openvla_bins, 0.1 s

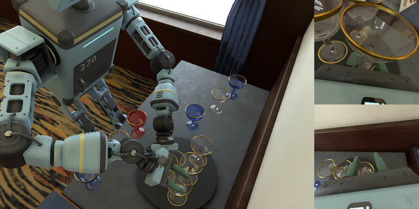R 84 252 710, 79 56 25, -29 70 -65, 44. L 35 288 921, 4 98 -18, -100 4 -5, 44. Base. Camera 920, 0 -67 -74

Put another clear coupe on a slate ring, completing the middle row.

128 128 128 128 128 128 101 128 123 129 128 128 128 101 128 128 128
